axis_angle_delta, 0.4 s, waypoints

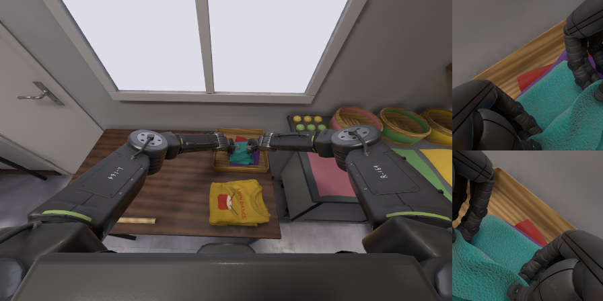R 600 -123 835, -10 19 -98, 99 13 -7, 2, tips 19 33 104, 18 49 106, 4 46 104, -11 42 102, -23 43 92. L 601 -34 835, -10 -26 -96, -99 13 7, 2, tips 10 -32 104, 18 -45 106, 4 -48 107, -11 -38 102, -23 -40 92. Base. Head 0 54. Camera 129 -1 1498, 59 0 -81, 0 -100 0

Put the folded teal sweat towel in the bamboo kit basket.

right position: 0.6 0.0 0.0; gripper: 0.0; thumb: -0.4 1.8 -0.8; index: -0.1 -1.3 -0.5; middle: 0.0 -0.4 -0.2; ring: 0.0 0.0 0.0
left position: 0.6 0.0 0.0; gripper: 0.0; thumb: 0.5 -2.0 -0.9; index: -0.2 1.3 -0.6; middle: 0.0 0.9 -0.4; ring: 0.0 0.0 0.0; little: 0.0 0.0 0.0
base: 0.0 0.0 0.0
head: 0.2 0.0
